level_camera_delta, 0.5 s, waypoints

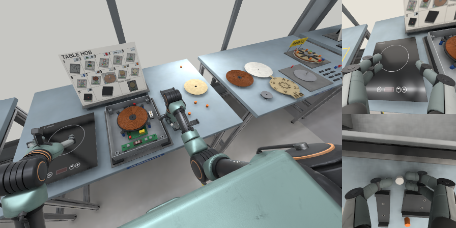R 7 678 440, 0 100 0, -50 0 87, 23, tips 0 -21 129, 12 19 130, -12 19 130. L -445 472 240, -42 59 69, 91 24 35, 73, tips 0 46 146, 12 -45 147, -12 -44 146. Base. Head -22 52. Camera 1537, 0 79 61, 100 0 0

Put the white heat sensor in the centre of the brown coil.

R500502500500500500487t500506500i500492500m500492500 L500500501500500500499i500501500m500500500 B500500500
